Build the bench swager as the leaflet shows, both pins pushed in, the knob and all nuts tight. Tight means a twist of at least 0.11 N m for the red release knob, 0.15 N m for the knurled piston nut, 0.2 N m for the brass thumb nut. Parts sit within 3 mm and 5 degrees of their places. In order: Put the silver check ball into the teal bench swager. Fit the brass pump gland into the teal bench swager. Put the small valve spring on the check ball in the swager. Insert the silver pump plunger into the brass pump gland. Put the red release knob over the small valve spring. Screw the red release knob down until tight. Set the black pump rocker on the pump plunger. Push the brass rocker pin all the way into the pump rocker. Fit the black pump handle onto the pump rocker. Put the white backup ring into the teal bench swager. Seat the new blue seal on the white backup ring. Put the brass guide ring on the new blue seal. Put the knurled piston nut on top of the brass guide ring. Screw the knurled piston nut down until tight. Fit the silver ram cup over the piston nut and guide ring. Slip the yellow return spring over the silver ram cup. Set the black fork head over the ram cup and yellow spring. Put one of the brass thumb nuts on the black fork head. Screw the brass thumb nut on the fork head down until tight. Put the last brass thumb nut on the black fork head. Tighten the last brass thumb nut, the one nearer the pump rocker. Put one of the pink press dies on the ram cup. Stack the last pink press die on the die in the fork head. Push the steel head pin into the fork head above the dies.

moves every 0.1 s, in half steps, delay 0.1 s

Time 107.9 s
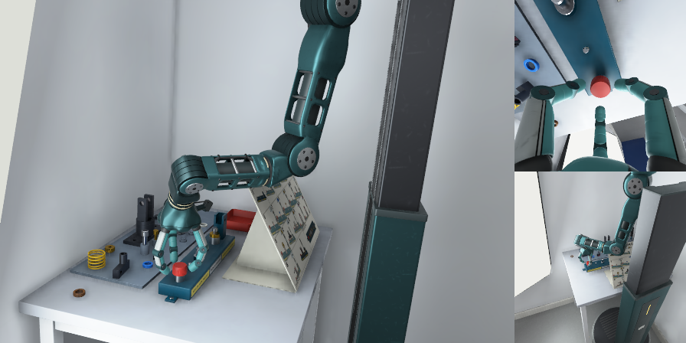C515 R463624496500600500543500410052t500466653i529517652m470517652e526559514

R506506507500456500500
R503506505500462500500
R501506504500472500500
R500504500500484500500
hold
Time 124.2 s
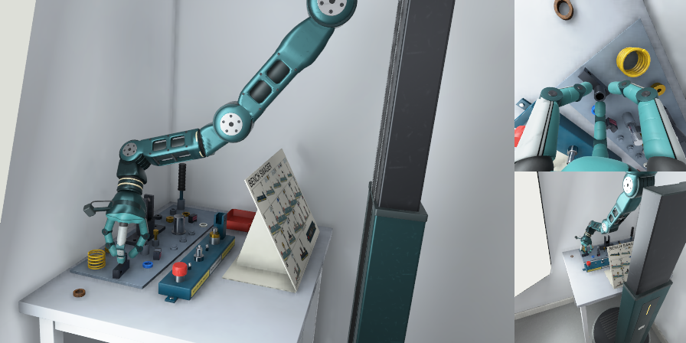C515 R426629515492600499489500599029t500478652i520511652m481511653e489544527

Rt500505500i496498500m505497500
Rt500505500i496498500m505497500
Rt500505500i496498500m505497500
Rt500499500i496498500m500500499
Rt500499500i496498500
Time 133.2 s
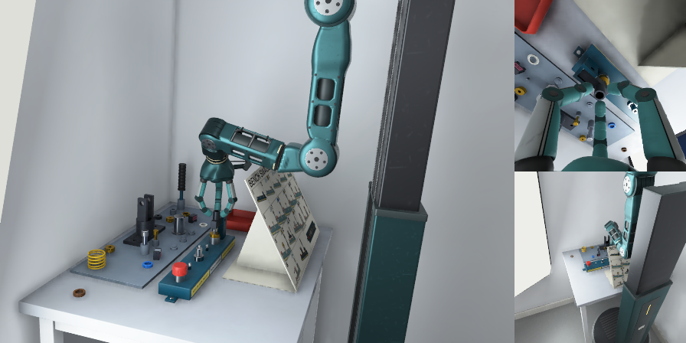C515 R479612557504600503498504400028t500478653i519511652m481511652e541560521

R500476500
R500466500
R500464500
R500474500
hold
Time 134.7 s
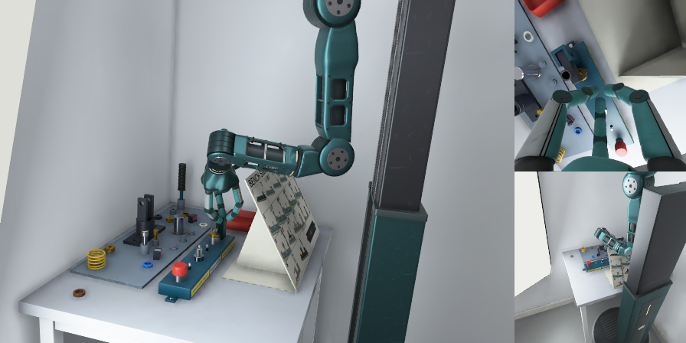C515 R486610539513595527537521409010t500489653i512507653m487507653e549559524

R531568437522452479500t500505500i495497500m505497500
R526568451516460482500i494497499m505497499
R517560469507474488500t500503498i496498498m503498498
R509550486503488493500t500506497i493496496m506496496
R503528495
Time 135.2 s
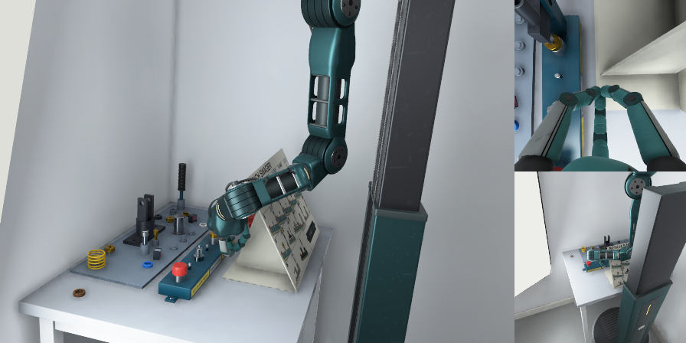C515 R493626526513586550572527436000t500493654i508504654m492505653e544560527

hold
hold
R500500500
R500502500
R500512500
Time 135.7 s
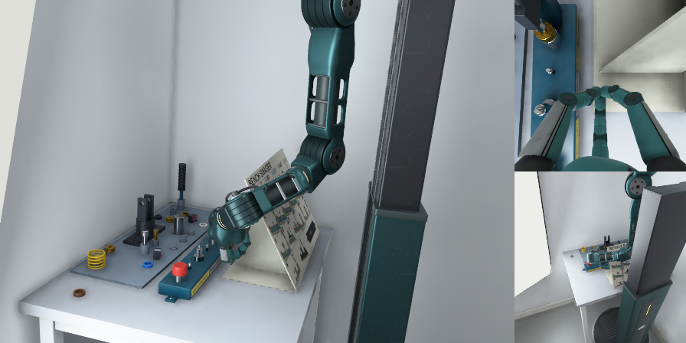C515 R493630525513586550573526436000t500494653i507504653m492504653e543560526

R500522500i494497497
R500528500
R500526500t500505498i495497497
R498522499
R500518500t500504497
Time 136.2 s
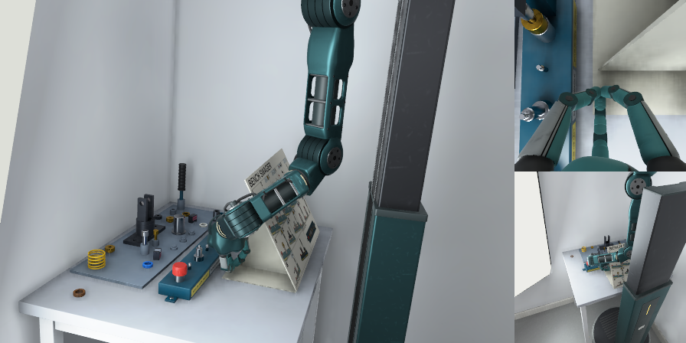C515 R493636525513586550573526436000t500494653i507504653m492504653e542560525

R500512500
R500504500
Rm505497498
hold
Rm504497498
R500502500
R502506500i496498497
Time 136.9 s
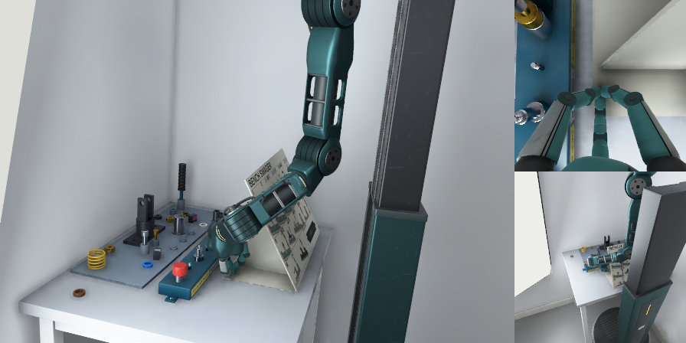C515 R493638525513586550573526436000t500493653i507504653m493504653e541560524

R509506496t500504498
R519504494
R527502492
R531502491
R533504490t500504498m502499499
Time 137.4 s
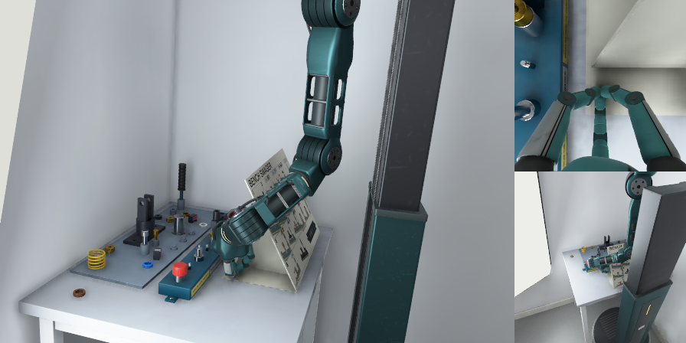C515 R497638524513586550573526436000t500493653i508504652m494504652e541560525

R533504490m502499498
R532502488t500503498
R530502489i495497498
R531502491
R531502491t500503498
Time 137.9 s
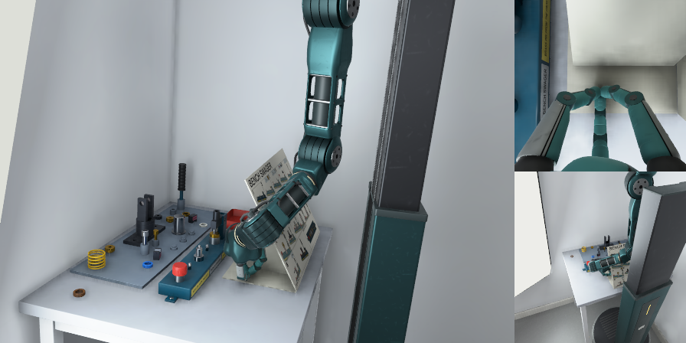C515 R504638521513586550573526437000t500493652i507504653m493504651e542560527

R531502491
R527500492m502499499
R517486494
R506472499
R502462500
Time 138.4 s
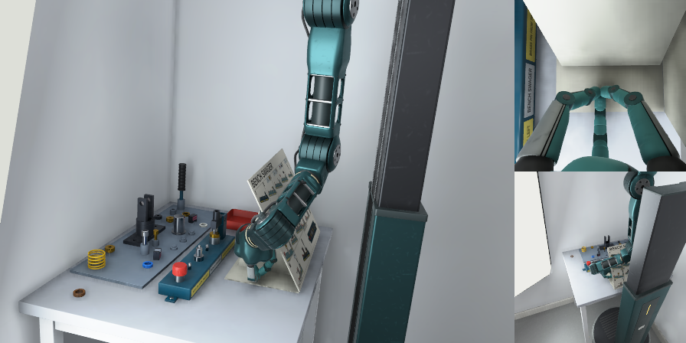C515 R510636519513586550573526436000t500493652i507504653m493504652e542560530

R500462502
R500474500
hold
R500498500
hold
R498500499
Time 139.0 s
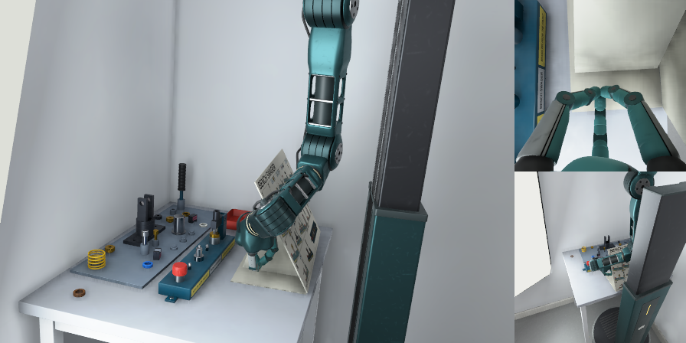C515 R510630519513586550573526436000t500493652i507504653m493504652e544559533

R482496500503506503500t500498499i500500498m499501499
R461490499508512506500t500488500i508505500m491505501
R438484498511520510500t500483500i513507500m487508501
R421482498513524511500i512507501
R401476498515530513500
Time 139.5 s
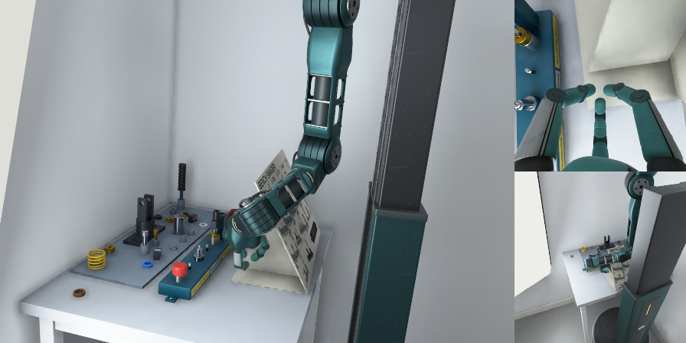C515 R501628519515584553564533431021t500479652i515509652m484509652e541560527

R387472502518534514500t500498500
R381468511512538518500t500501500
R383466525505540519500m501500500
R390468548491542523500
R399474571480544527500i499500500
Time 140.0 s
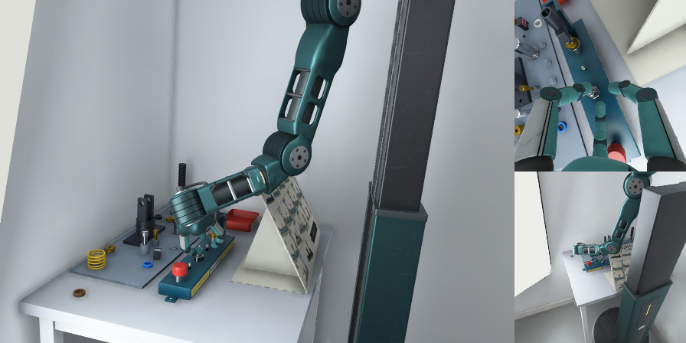C515 R472620522522582554534546418031t500476652i520512653m479512653e521558510

R407480587470544532500
R413484594464540531500t500501501
R417488593462536531500
R420490588462534529500
R432494577465530527500
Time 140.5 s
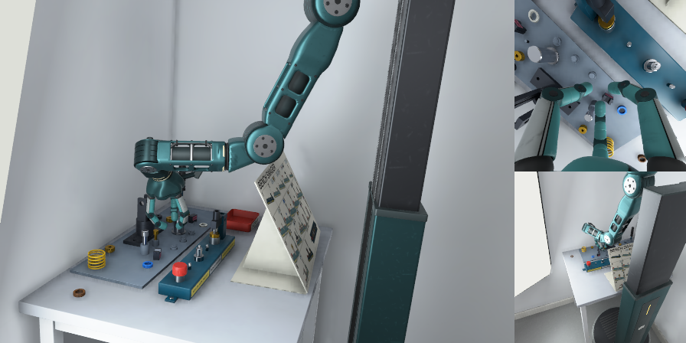C515 R449616544513597520491522403029t500477653i520511653m480511652e506554518

R444502567471524523500
R465518543481516517500
R482526521490508509500
R495520505
R498508500
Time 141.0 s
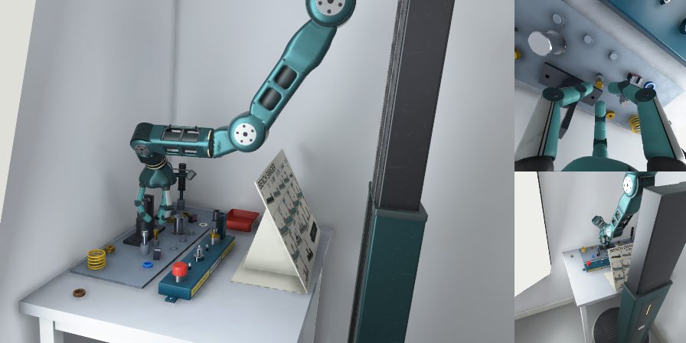C515 R438620556501600500474500404029t500478653i520511653m480511652e498550528

hold
hold
R499512502
R497524503
R497530503
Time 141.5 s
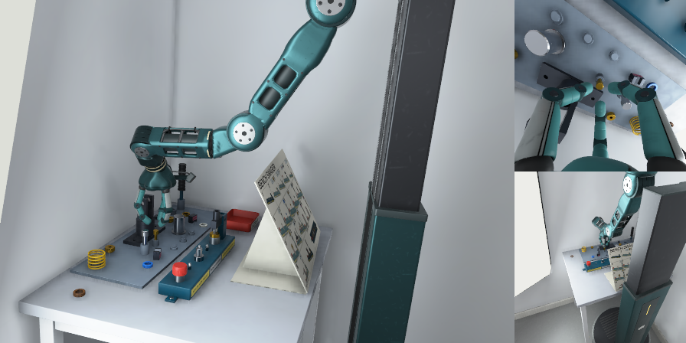C515 R438622556500600500474500403029t500478653i520511653m480511652e497549528

R500528500
R500524500
R500518500
R500510500
hold
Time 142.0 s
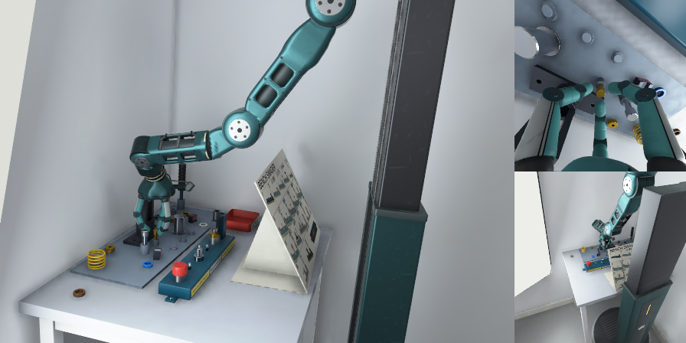C515 R438628556500600500474500403029t500478653i520511653m480511652e494548529

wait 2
Rt500506500i495497500m504497500
hold
Rt500506500i495497500m505497500
Rt500506500i495497500m505497500
Rt500506500i495497500m505497500
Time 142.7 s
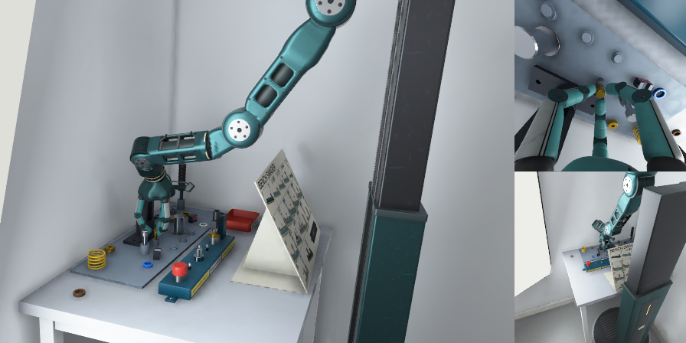C515 R438628556500600500474500403019t500483653i515509653m484509653e494548529

Rt500506500i495497500m505497500
Rt500502499i497499499m502499499
Rt500511494i486492491m514492492
Rt500520487i474485481m525486482
Rt500526482i468482473m532482474
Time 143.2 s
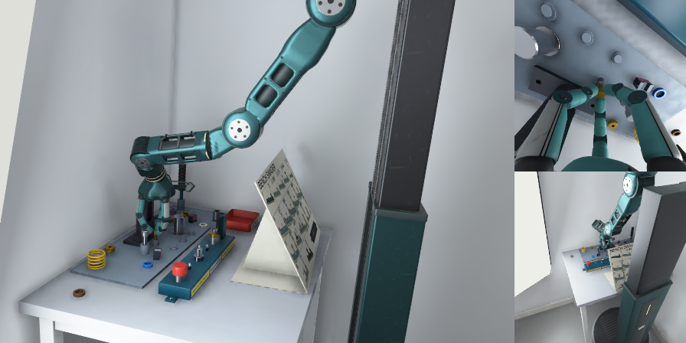C515 R438628556500600500474500403011t500488653i512507653m487507653e494548529

R500492500t500525483i469482474
R500480500t500524485
R500468500
R500460500
R500466500
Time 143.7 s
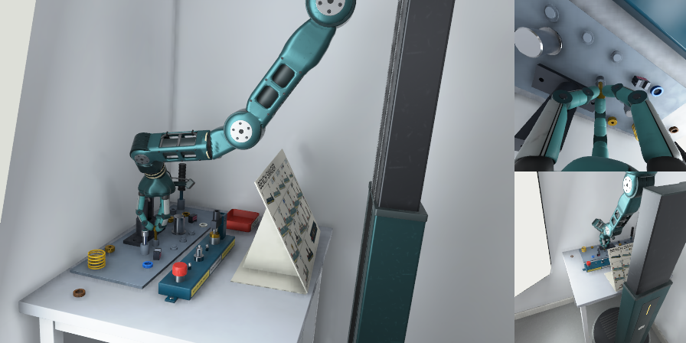C515 R438624556500600500474500403008t500490652i511506652m488507652e496549528

R500482500
hold
hold
hold
hold
R500478500
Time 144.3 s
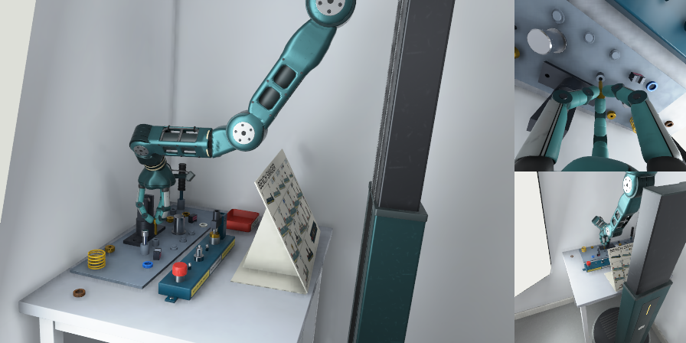C515 R438620556500600500474500403008t500490652i511506652m488507652e497549528

R500454500i470483475
R500428500
R500414500
R500406500
R500412500
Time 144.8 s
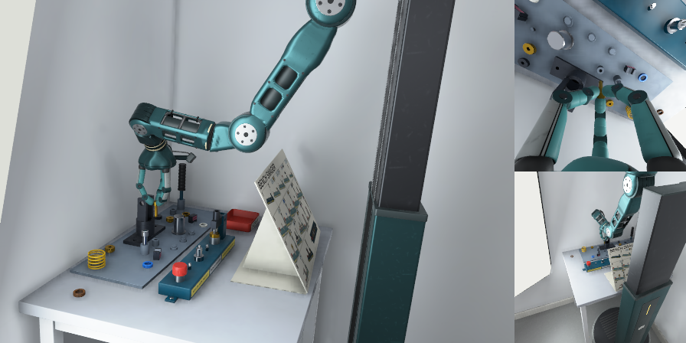C515 R438604556500600500474500403008t500490652i511506652m488507652e498550528

R500426500
R500444500t500523485i469484476m532482474
R500470500i469484476m532482474
R500490500i469484476m532482474
R500500500500500500500i469484476m532482474
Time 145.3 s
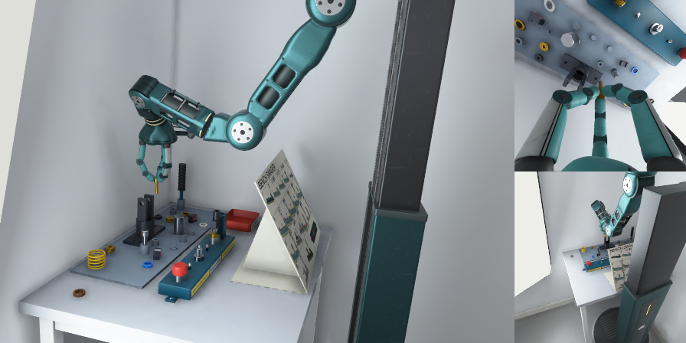C515 R438590556500600500474500403008t500490652i511506652m488507652e496549528

Ri469484476m532482474
Ri469484476m532482474
Ri469484476
Ri469484475 B497500498
Ri469484475 B487500494
Ri469484475 B473500488
Ri469484475 B458501481
Ri469484475 B447501475
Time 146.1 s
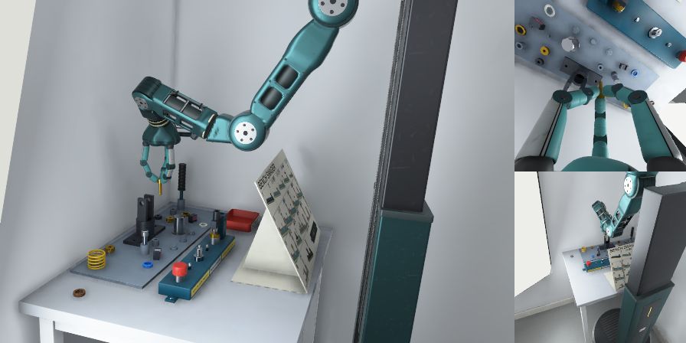C515 R442591557501600500473500404008t500490652i511506652m488507652e501549528

Ri469485475m532482473 B439502473
R508496500i469485475 B437502473
Ri469485476 B437502472
Ri469485476m532482474 B442501475
Ri469485476m532482474 B450501478
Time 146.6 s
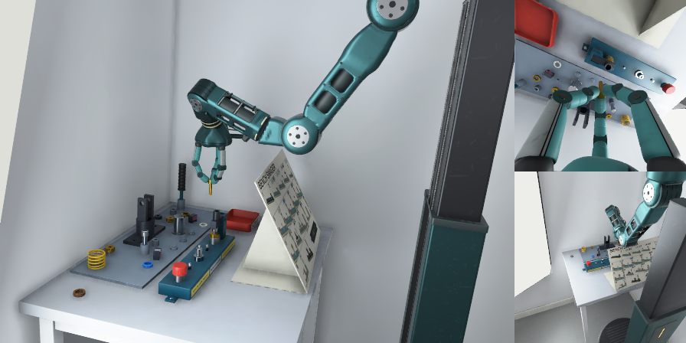C515 R478590561500600500463500407008t500489652i511506652m488507652e532549527

Ri469485476m532482474 B461501483
R496500500i469485476m532482474 B474500488
R494502500i469485476m532482474
Ri469485476m532482474
Ri469485476m532482474
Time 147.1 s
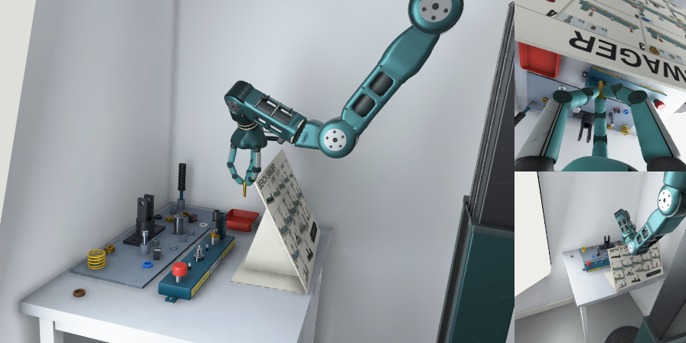C515 R498589561499600500459500409008t500489652i511506652m488507652e550549525

Ri469485476m532482474
Ri469485476m532482474
Ri469485476m532482474
Ri469485476m532482474
Ri469485476m532482474
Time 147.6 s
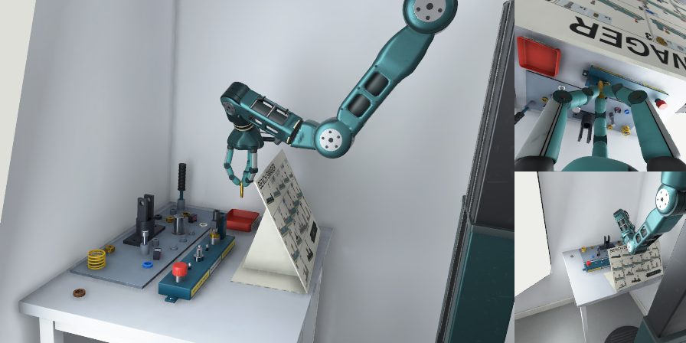C515 R496590562500600500459500409008t500489652i511506652m488507652e550549525

Ri469485476m532483474
Ri469485476
Ri469485476
R496496495501502502500i469485476
R485492489502508504500t499523486i468485476
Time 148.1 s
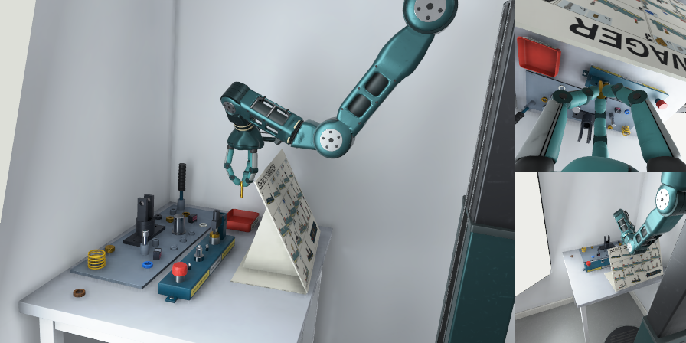C515 R496590562500600500459500409008t500490652i511506652m488507652e550549525

R463502479502518506500t499523486i468485476m532482474
R444522469504528509500i468485475m532482473
R430542456504538514500i468486475m532483473
R422552442503548518500t499523485i468486475m532483473
R432552431501558523500i468486476m532483474
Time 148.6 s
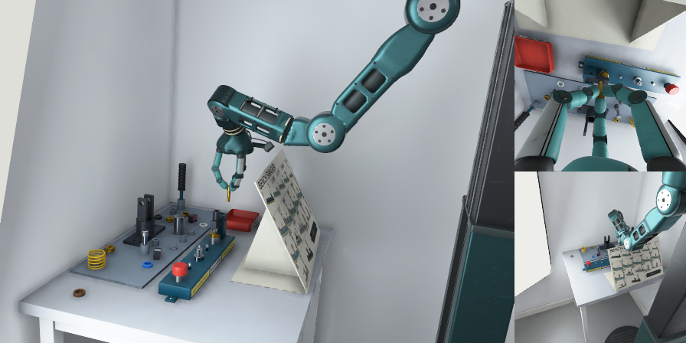C515 R486594556494600503442499418008t500489652i511506652m488507652e543545523

R452550427500562530500i468486476m532483474
R475546424498562538500i468486476m532483474
R493542421497560540500t499523486i468486476m532483474
R506534420495560541500t499523486i468486476m532483474
R512528419493560542500t499523486i468486476m532483474
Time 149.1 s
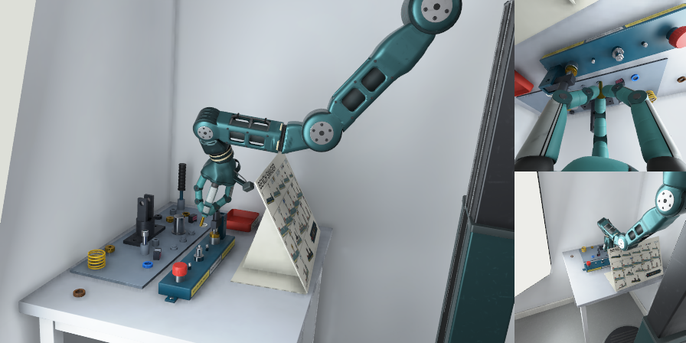C515 R474606536471595512412478458008t500489652i511506652m488507652e541545516

R518524417492558542500i468486476m532483474
R520522418490556543500i468486476m532483474
R526522422486554545500i468486476m532483474
R530522427483552548500t499523486i468486476m532483474
R533520432482548551500t499522486i468486476m532483474
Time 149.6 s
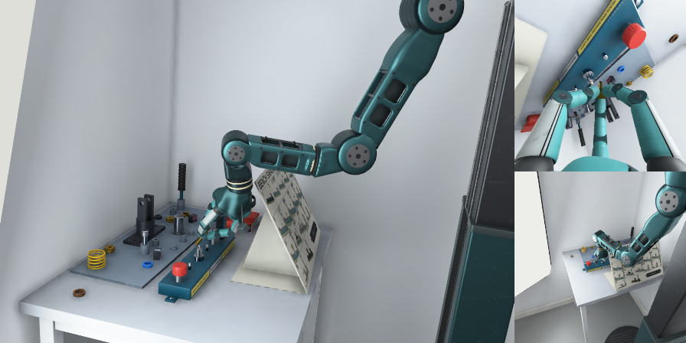C515 R478613515447580527418443506008t500490652i511506652m488507652e560555508

R533520434480546551500t499522486i468486476m532483474
R536520435477544553500t499522486i468486476m532483474
R537520437474542552500t499522486i468486476m532483474
R538518439471540551500t499522486i468486476m532483474
R538518439467540551500t499522486i468486476m532483474
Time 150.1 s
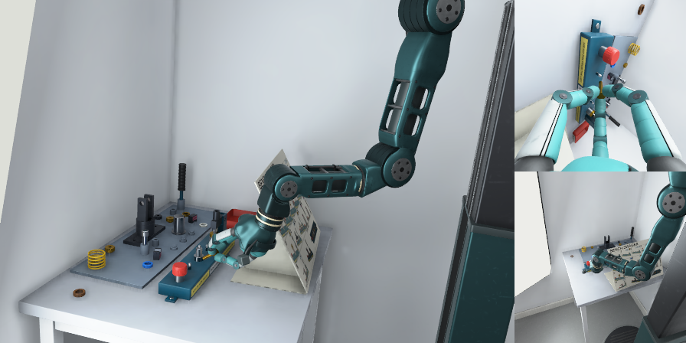C515 R486617498429558540461420545008t500490652i511506652m488507652e581560508

R538518441463536548500t499522486i468486476m532483474
R536516442464532543500t499522486i468486476m532483474
R533514445462528539500t499522486i468486476m532483474
R531514450462524533500t499522486i468486475m532483473
R528512458465518525500t499522486i468486475m532483473
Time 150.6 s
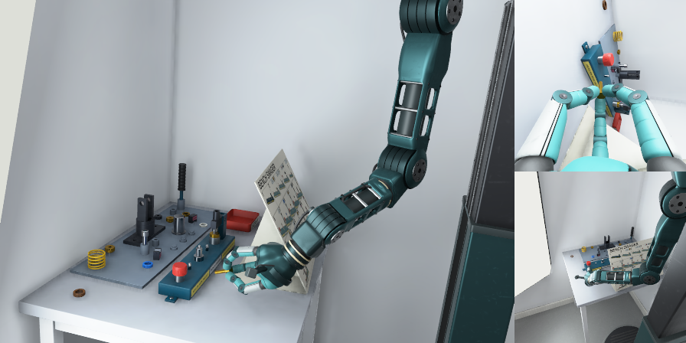C515 R495621483423541549511432573008t500490652i511506652m488507652e587560509

R521510467472514520500t499522486i468486475m532483473
R515506479480510515500t499522486i468486475m532483473
R506502489488504507500t499522486i468486475m532483473
R501500497t499522486i468486475m532483473
Rt499522486i468486475m532483473
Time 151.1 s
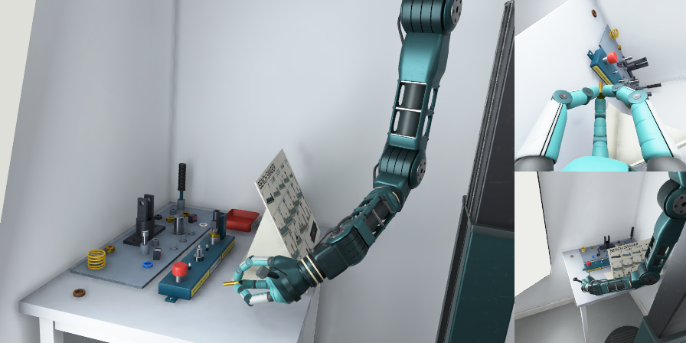C515 R500623476422539549528453584008t500490652i511506652m488507652e586560507

Rt499522486i468486475m532483473
Rt499522486i468486475m533483473
Rt499522486i468487475m533483473
R500508500t499522486i468487475m533483473e499508498
R500524500t499522486i468487475m533483473e499524498
R500538500t499522486i468487476m533483473e499538498
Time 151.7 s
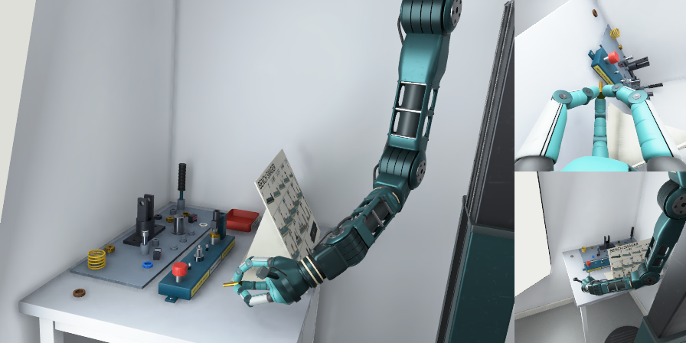C515 R500624476422539548528453584008t500490652i511506652m488507652e587560508

R500544500t499522486i468487476m533483473e499544498
R500538500t499522486i468487476m533483473e500542500
R500524500t499522487i468487476m533483473e500530500
Rt499522487i468487476m533483473
Rt499522487i468487476m533483473
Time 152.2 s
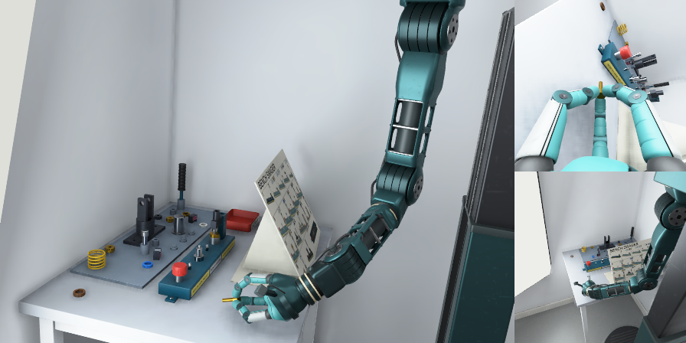C515 R500633476422539548528453584008t500490652i511506652m488507652e587570508

Rt499522487i468487476m533483473
Rt499522486i468487476m533483473
Rt499522486i468487476m533483473
R500504500t499522487i468487476m533483473
R500512500t499522487i468487476m533483473
R500516500500498500500t499522487i468487476m533483473
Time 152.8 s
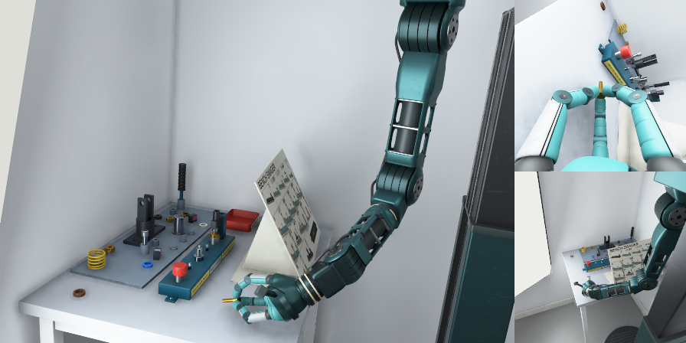C515 R500633476422539548528453584008t500490652i511506652m488507652e587570508

R500518500t499522487i468487476m533483473
R500514500500498500500t499522487i468487476m533483473
Rt499522487i468487476m533483473
Rt499522487i468487476m533483473
Rt499522487i468487476m533483473
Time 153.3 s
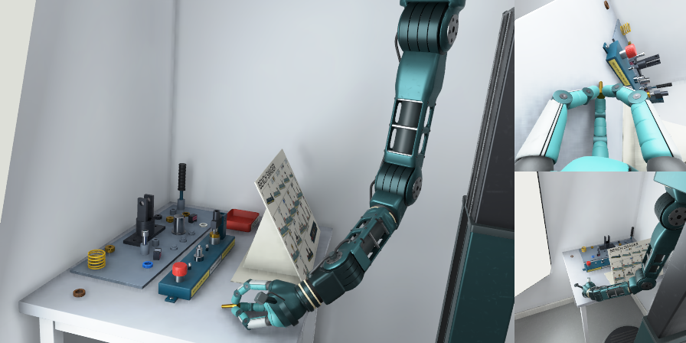C515 R500637476421539547527453584008t500490652i511506652m488507652e585570506

Rt499522487i468487476m533483473
Rt500511494i482493490m518491489
Rt500500499i499500500m501500500
Rt500499500i501500500m499500500
Rt500499500i501501500m499500500
Rt500498500i501501499m499500499
Ri502501499m499501499
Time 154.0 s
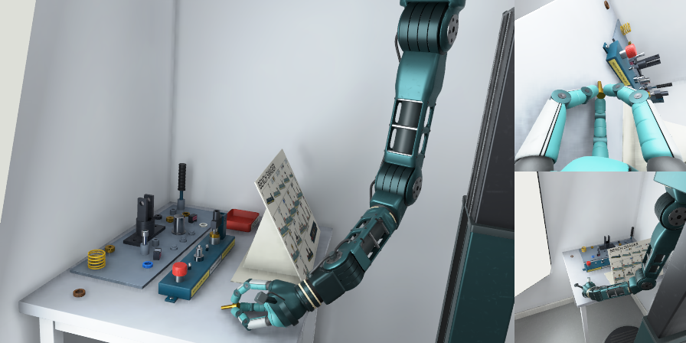C515 R500637476421539547527453584013t500488652i513507653m486508653e585570506

Rt500491500i507504500m494504500
Ri506503500m493504500
Rm495503500
Rm499500500
hold
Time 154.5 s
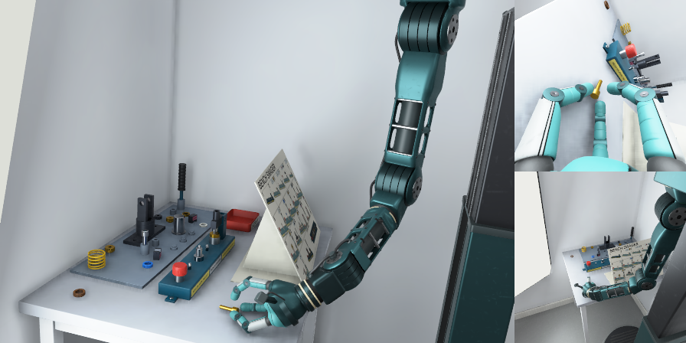C515 R500637476421539547527453584028t500479652i519511652m480512652e585570506

hold
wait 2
R500490500
R500470500502498495500
R498464501508492484500
R497474499515486468500
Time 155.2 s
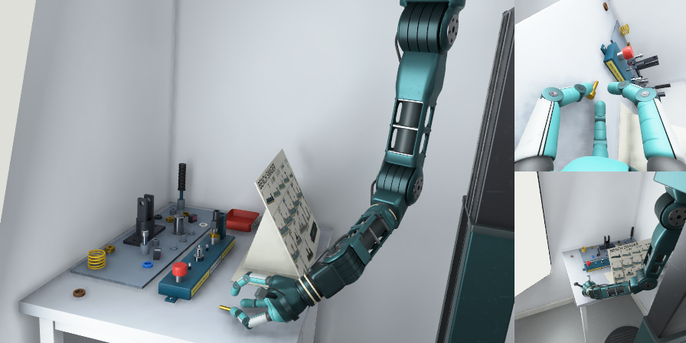C515 R500633476422541547525452584028t500478652i519511652m480511652e587570508

R497488497517478456500
R493496494515468448500
R491498495510462442500
R491498493505460439500
R491498495500458437500
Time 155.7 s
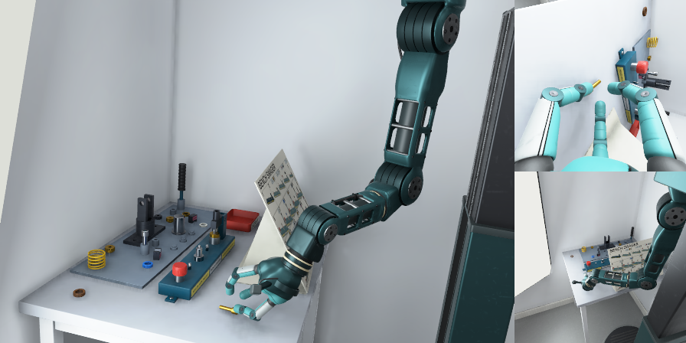C515 R499631475435567535481440578028t500478652i519511652m480511652e586570508

R492500497496456437500
R493498499491458437500
R492498501487460438500
R493498503487464443500
R494498502487470449500
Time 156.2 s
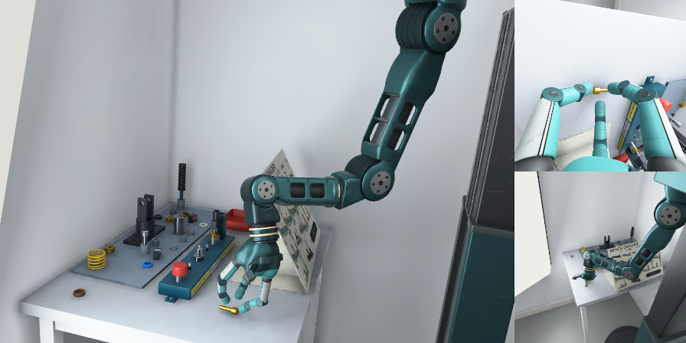C515 R498631474471595511428471563028t500478652i519511652m480511652e567566502

R496496502491476456500
R497496503493482466500
R499498503495488478500
R503500501497494488500
R502500499
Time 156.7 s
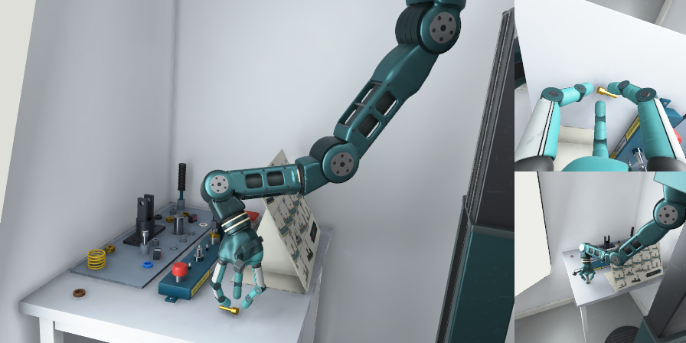C515 R498631474499600500413499550028t500478652i519511652m480511652e546557499

hold
hold
R501510508
R504520516
R504528516500498500500
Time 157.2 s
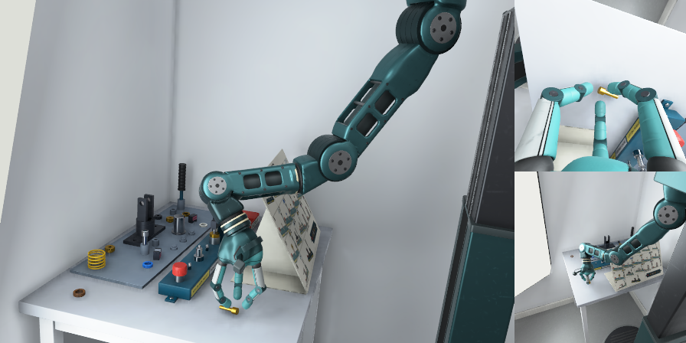C515 R499632475500600500413500550028t500478652i519511652m480511652e544556499

R504530509
R502526506
R501520502
R498512501
hold
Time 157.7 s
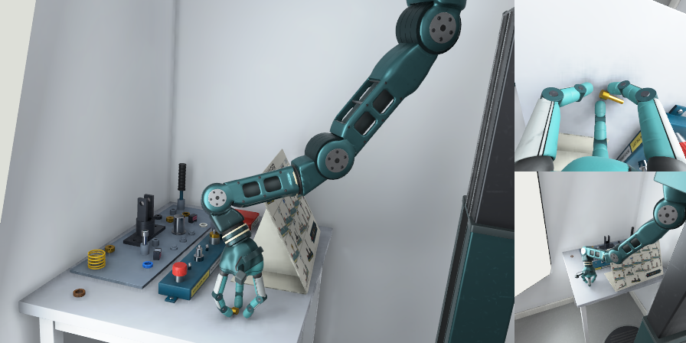C515 R499639477500600500413500549028t500478652i519511652m480511652e543555500

R500500500
hold
Rt500502500i498499500m502499500
Rt500505500i496498500m504498500
hold
Rt500505500i496498500m504498500
Rt500505500i496498500m504498500
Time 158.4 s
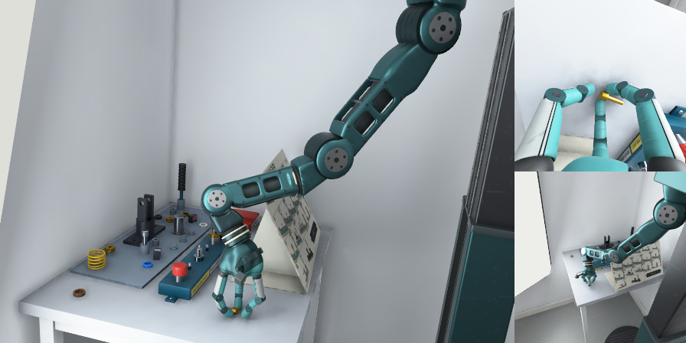C515 R499639477500600500413500549021t500482652i516510652m483510652e543555500

Rt500505500i496498500m504498500
Rt500505500i496498500m504498500
Rt500505500i501500500m499500500
Rt500505500
Rt500505500
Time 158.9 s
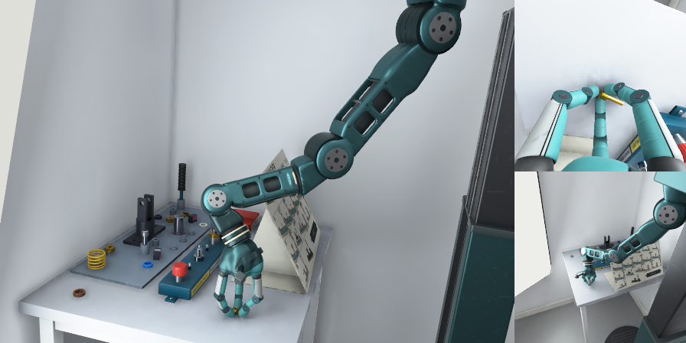C515 R499639477500600500413500549012t500489652i514508653m486508653e543555500

Rt500505500
Rt500504497i492495496m508495496
Rt500510493i483490490m517490490
Rt500515488i475486483m525486483
Rt500516489i475485483m525485483
